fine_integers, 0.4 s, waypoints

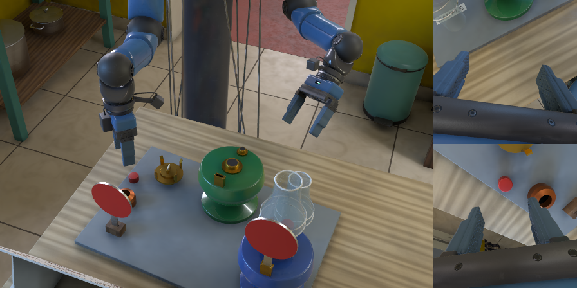R 486 -374 103, 11 -1 -99, 99 12 10, 62. L 524 64 127, 40 -63 -66, -91 -27 -30, 94. Base. Camera 1480 -464 1040, -70 22 -68, 28 96 3
48640,-37432,10324,20299,22819,964,6173,52372,6439,12690,20287,-17339,11479,9400,0,0,0

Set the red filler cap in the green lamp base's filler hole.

49524,-35084,8421,17053,26349,37,4613,52386,6412,12680,20284,-17340,11479,9400,0,-6,-3
